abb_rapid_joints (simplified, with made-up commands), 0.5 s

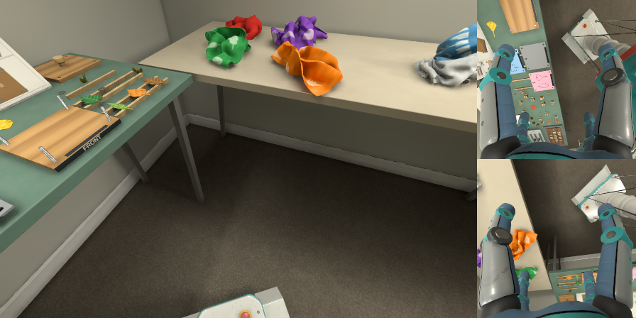R joints 96 98 -59 112 -59 112 133, 323 -401 1243, 0 0 -100, 0 100 0, 126, tips 0 -73 123, 72 0 123, 0 72 123, -72 0 123. L joints 117 73 -68 110 -50 107 -20, 329 228 1284, 0 0 -100, 0 -100 0, 126, tips 0 73 123, 73 0 123, 0 -73 123, -73 0 123. Torso joints 486. Base. Head -15 48. Camera 151 -21 1078, 65 -17 -74, -26 -97 0
T_ROB_R: MoveAbsJ [96.4,98.5,-59.3,112.2,-59.0,111.9,133.1], v10, fine, tool0;
T_ROB_R: g_MoveTo 126.1;
T_ROB_R: Set_thumb [0.0,-72.6,123.2];
T_ROB_R: Set_index [72.4,0.0,123.3];
T_ROB_R: Set_middle [0.0,72.4,123.3];
T_ROB_R: Set_ring [-72.4,0.0,123.3];
T_ROB_L: MoveAbsJ [116.6,72.7,-68.2,109.6,-50.2,106.8,-19.7], v10, fine, tool0;
T_ROB_L: g_MoveTo 126.1;
T_ROB_L: Set_thumb [0.0,72.7,123.1];
T_ROB_L: Set_index [72.8,0.0,123.1];
T_ROB_L: Set_middle [0.0,-72.8,123.1];
T_ROB_L: Set_ring [-72.8,0.0,123.1];
Set_torso [486.3];
Set_base [0.0,0.0,0.0];
Set_head [-15.0,48.0];

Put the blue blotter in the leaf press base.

T_ROB_R: MoveAbsJ [96.4,98.6,-59.2,112.5,-58.8,111.8,132.8], v600, fine, tool0;
T_ROB_L: MoveAbsJ [116.8,72.9,-68.2,109.8,-50.0,106.8,-19.1], v200, fine, tool0;
Set_base [111.3,2.2,17.8];
